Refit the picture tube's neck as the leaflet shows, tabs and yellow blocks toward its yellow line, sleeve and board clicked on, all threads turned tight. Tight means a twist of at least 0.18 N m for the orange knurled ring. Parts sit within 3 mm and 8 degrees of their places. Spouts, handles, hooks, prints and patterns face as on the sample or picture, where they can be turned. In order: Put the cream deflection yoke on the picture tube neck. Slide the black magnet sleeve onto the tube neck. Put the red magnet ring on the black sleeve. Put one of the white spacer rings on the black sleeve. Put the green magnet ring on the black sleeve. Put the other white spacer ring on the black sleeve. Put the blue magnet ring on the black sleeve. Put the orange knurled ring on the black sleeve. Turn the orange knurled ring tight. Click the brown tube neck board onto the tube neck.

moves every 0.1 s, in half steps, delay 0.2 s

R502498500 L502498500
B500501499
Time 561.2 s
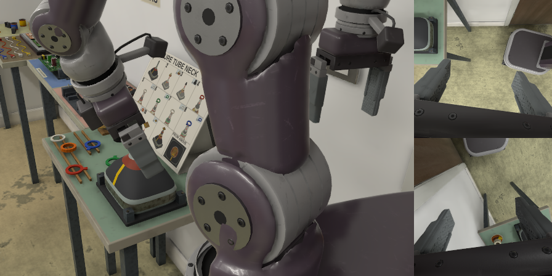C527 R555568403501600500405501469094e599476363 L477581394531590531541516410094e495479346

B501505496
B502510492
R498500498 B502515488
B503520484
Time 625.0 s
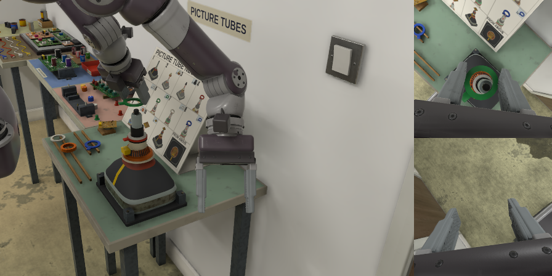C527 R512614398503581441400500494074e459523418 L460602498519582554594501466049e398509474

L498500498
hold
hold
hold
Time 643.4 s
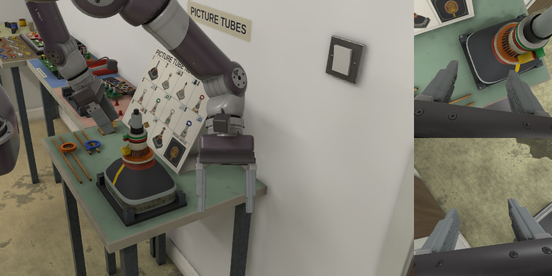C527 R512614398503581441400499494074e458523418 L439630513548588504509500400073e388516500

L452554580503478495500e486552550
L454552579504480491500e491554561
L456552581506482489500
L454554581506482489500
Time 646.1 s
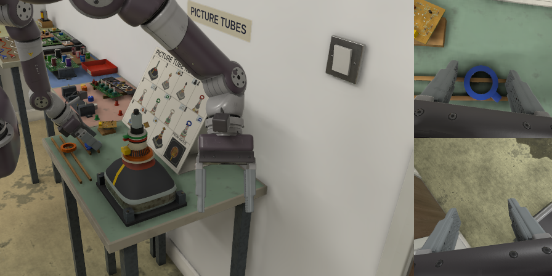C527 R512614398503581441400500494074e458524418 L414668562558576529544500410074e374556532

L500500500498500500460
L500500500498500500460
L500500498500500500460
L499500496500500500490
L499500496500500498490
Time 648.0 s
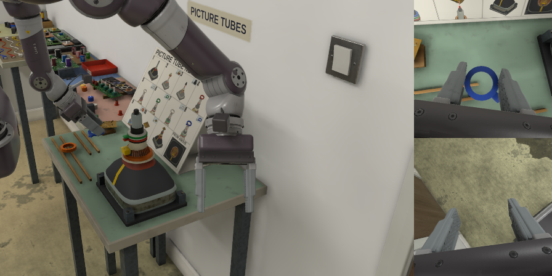C527 R512614398503581441400500494074e458524418 L423647549562577516525501403049e379534523

L545434433500524498500
L547432433500524498500
L547432433498524498500
L547432433498524498500
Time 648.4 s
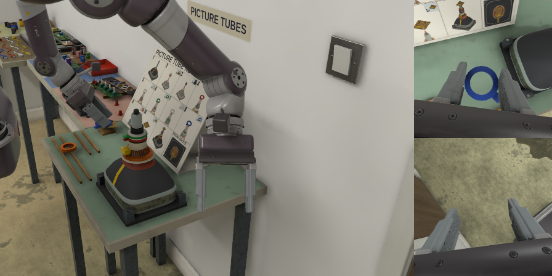C527 R512614398503581441400500494074e458524418 L434633534564577506508501400049e383521513

L545432435500524498500
L545432435500524498500
L545432433498524498500
L547434431498524500500
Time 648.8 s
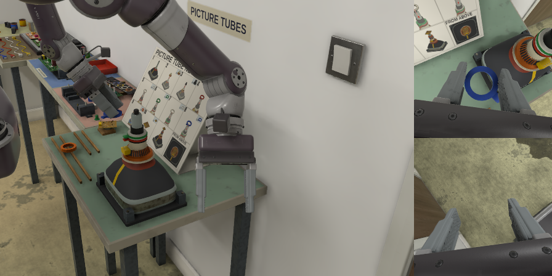C527 R512614398503581441400500494074e458524418 L444619520564577495491501400049e385510504

L547438433498524500500
L550450428500524498500
L552466426500524498500
L542482438498518498500
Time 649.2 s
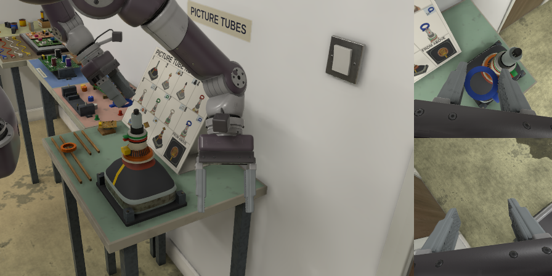C527 R512614398503581441400500494074e458524418 L454605505562577484474501404049e388501497

L528494457498512498500
L513498477500508498500
hold
hold
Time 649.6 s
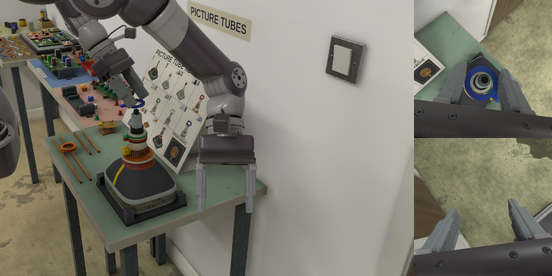C527 R512614398503581441400500494074e458524418 L463602493560576476462500407049e392501494

hold
hold
L500512500501498504500
L500528498504498509500
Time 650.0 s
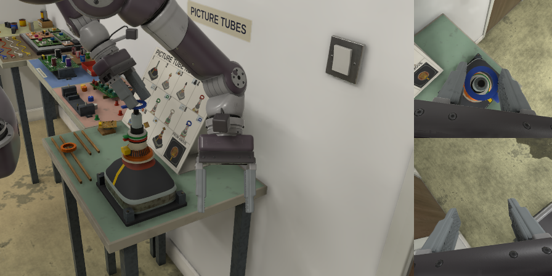C527 R512614398503581441400500494074e458524418 L463602493560576475462500408049e392501494

L500540498507498513500
L502544498507500513500
L500542498505500513500
L500532500504500509500
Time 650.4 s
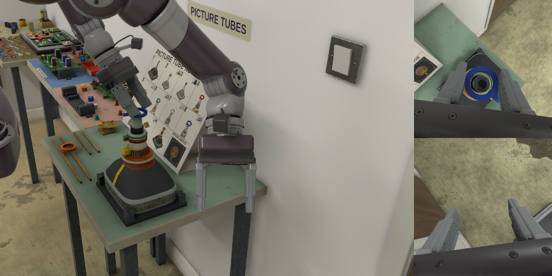C527 R512614398503581441400500494074e458524418 L464610492553582479462501407049e398504494

L498520500503500505500
L496512501
L492508502
L490506502500500498500
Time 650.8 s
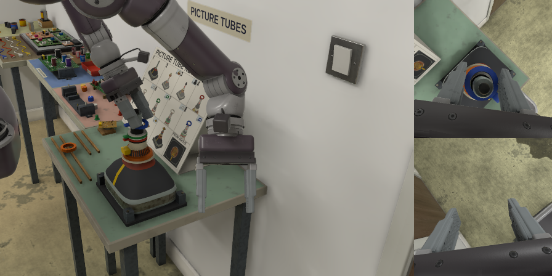C527 R512614398503581441400500494074e458524418 L464616492549585481462501407049e402507494

L493506504496500491500
L496508501495500485500
L496504501496498489500
L496500501
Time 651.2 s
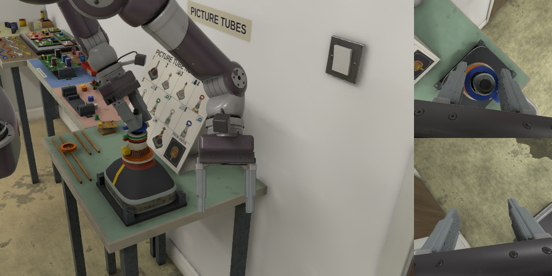C527 R512614398503581441400500494074e458524418 L463618493554582479462501407049e399511495

hold
hold
hold
hold
L496498499
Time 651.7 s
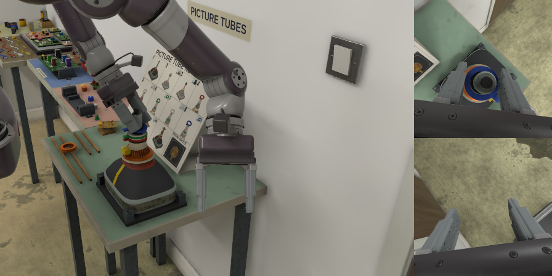C527 R512614398503581441400500494074e458524418 L463618493555580478463501407049e398512495

hold
hold
L496498501500502500500
hold
hold
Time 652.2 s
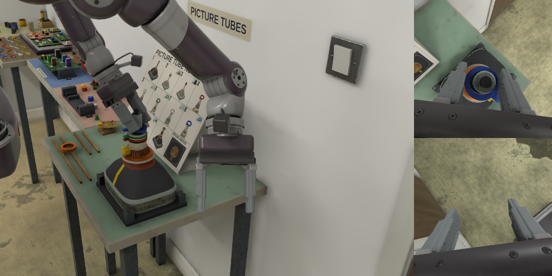C527 R512614398503581441400500494074e458524418 L463618493555580478462501407049e398512495

L498502500499500496500
L498506500498498492500
L498508500496498491500
L498508500496500493524
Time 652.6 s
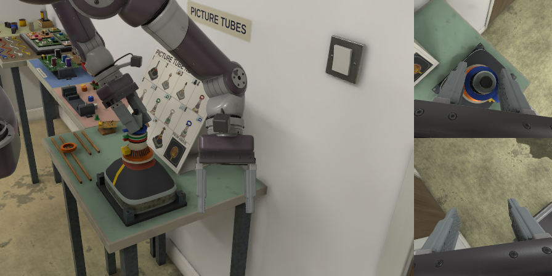C527 R512614398503581441400500494074e458524418 L463619493557579478463501407049e398513495

hold
L498500500500500498500
hold
hold
